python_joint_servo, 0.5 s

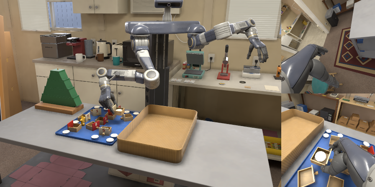R joints 7 54 102 106 -10 -109 -66, 329 -447 89, 27 41 -87, 83 -55 -1, 30, tips 15 15 124, 13 77 125, 6 44 64, -10 41 57, -22 40 52. L joints 4 109 79 101 -75 -106 -101, 366 473 336, 0 0 -100, -100 0 0, 96, tips 15 12 123, 21 -106 124, 4 -106 125, -13 -107 122, -28 -104 102. Torso joints 622. Base. Camera 1631 -737 629, -90 31 -32, 32 95 0
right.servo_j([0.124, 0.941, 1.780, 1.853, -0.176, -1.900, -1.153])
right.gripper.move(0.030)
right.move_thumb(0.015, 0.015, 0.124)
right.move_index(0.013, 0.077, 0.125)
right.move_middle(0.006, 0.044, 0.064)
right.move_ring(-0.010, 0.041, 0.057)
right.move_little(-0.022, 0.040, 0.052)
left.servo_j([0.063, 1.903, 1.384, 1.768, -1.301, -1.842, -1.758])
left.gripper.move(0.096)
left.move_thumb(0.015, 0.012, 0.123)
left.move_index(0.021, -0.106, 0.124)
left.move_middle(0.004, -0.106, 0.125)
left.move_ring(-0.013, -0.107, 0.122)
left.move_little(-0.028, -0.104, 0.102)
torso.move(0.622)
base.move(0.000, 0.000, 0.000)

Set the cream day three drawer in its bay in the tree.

right.servo_j([0.452, 1.052, 1.904, 2.047, -0.295, -2.001, -1.329])
right.gripper.move(0.016)
right.move_thumb(0.016, 0.050, 0.114)
right.move_index(0.019, 0.042, 0.114)
right.move_middle(0.006, 0.045, 0.063)
right.move_ring(-0.011, 0.044, 0.055)
right.move_little(-0.022, 0.042, 0.051)
left.servo_j([0.061, 1.904, 1.382, 1.767, -1.302, -1.843, -1.756])
torso.move(0.620)
